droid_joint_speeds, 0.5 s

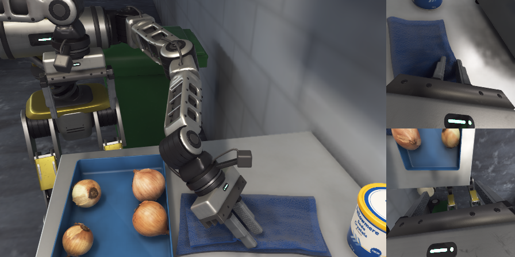R joints 121 5 -101 84 -59 87 -105, 401 44 1050, 0 0 -100, 0 -100 0, 110. L joints 89 15 -106 38 -124 63 80, 724 292 909, 54 48 -69, 66 -75 0, 24. Torso joints 363. Camera 1035 47 1390, -78 31 -55, 36 93 2

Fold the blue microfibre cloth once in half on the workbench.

[0.00, 0.00, 0.00, 0.00, 0.00, 0.00, 0.00, 0.00, 0.07, 0.02, 0.01, 0.06, 0.02, 0.07, -0.06, 0.78, 0.000]
